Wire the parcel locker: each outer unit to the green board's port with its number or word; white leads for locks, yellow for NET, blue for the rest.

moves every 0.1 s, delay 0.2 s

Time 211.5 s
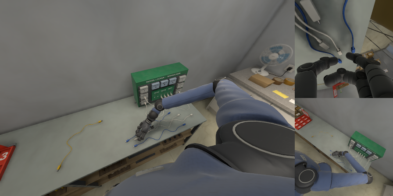C547 R482716333446574460519464409000t500472670i515515678m485475619e623600368 E476547

R497512499e496504501
R499508499
R500504499
R500501498
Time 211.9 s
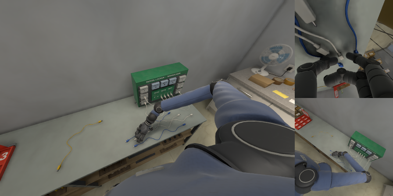C547 R480722333446574460519464409000t500472670i515515678m485475619e621603368 E476547

hold
hold
hold
Rt500508499i500482491
hold
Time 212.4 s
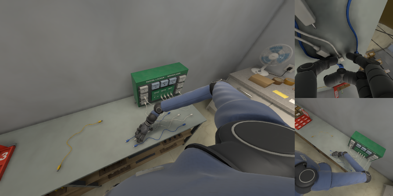C547 R480722333446574460518464408000t500472670i515515678m485475619e621603368 E476547

Rt500506499i500484491
Rt500506497i500486490
Rt500508495i500481488
hold
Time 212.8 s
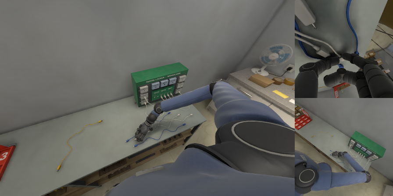C547 R480722333446574460518464408000t500476670i515503672m485475619e621603368 E476547

Rt500510495
Rt500512494
Rt500515494
hold
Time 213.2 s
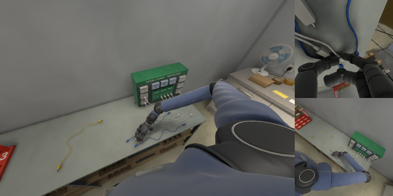C547 R480722333446574460518464408000t500476668i515502671m485475619e621603368 E476547

hold
R494496497
R488492494
R479487491
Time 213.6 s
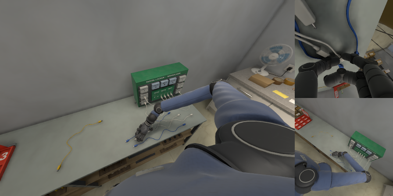C547 R480722333446574460518464408000t500478668i515503671m485475619e621603368 E476547

R471482488
R462476484
R456472481e469503514
R454471481e464502515
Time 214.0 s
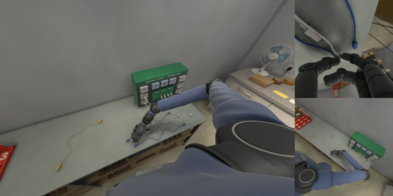C547 R468715328446574460518464408000t500478668i515503671m485475619e612605371 E476547

R454472480e463502514
R454472481e461502513
R454471480e459502513
R454471480e458501512
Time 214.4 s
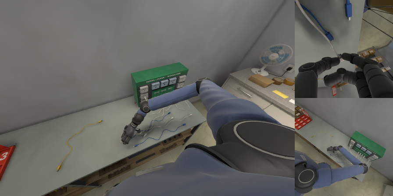C547 R449704320446574460518464408000t500478668i515503671m485475619e596606377 E476547

R454471481500501500500e456499511
R454471481e455498510
R455471481e454497509
R455470481500500502500e456496507
